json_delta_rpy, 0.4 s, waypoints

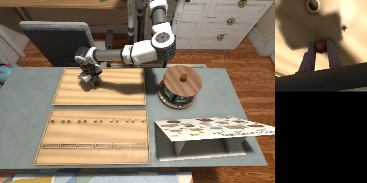R 631 -232 825, -1 0 -100, -89 46 1, 24. Base. Camera 1018 111 1509, -50 -11 -86, -25 97 2

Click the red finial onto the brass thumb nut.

{"arm": {"position": {"x": 0.1, "y": 0.5, "z": 6.0}, "grip": 0.00}}
